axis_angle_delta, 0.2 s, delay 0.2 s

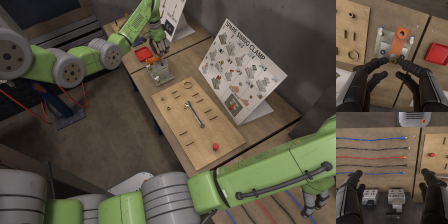R 561 -319 270, 0 0 -100, 0 100 0, 126, tips 18 -74 147, 18 74 147, -18 74 147, -18 -74 147. L 565 474 145, 0 0 -100, -22 97 0, 17, tips 18 17 146, 18 -16 146, -18 -17 147, -18 17 146. Base. Camera 299 -316 817, 15 53 -83, 88 -46 -14

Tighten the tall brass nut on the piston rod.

right position: 0.0 0.0 0.0; rotation: -0.09 0.99 0.07 0.1
left position: -1.1 1.3 0.0; rotation: 0.01 0.00 1.00 57.0; gripper: 1.7; index: 0.0 0.1 0.0; middle: 0.0 0.0 0.0; ring: 0.0 0.0 -0.1
base: 0.0 0.0 0.0
